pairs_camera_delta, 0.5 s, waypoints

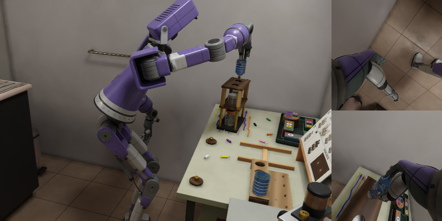R 445 -289 1783, -4 93 37, 43 -31 85, 52, tips 16 13 124, 23 79 125, 7 80 125, -11 43 56. L -169 226 2207, -54 76 -37, -25 -56 -79, 96, tips 15 12 123, 21 -106 124, 4 -106 125, -13 -107 122. Base. Camera 1512, 5 -93 -37

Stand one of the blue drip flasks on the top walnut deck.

R: position x=-4 y=+28 z=+10 rotation rx=-0.4 ry=-0.2 rz=+0.6 grip=-15 thumb thumb_x=+2 thumb_y=+23 thumb_z=-4 index index_x=-1 index_y=-13 index_z=-2 middle middle_x=+0 middle_y=-11 middle_z=-3 ring ring_x=+0 ring_y=+0 ring_z=+0 | L: position x=+0 y=+0 z=+0 | base forward=+0 left=+0 turn_left=+0.0
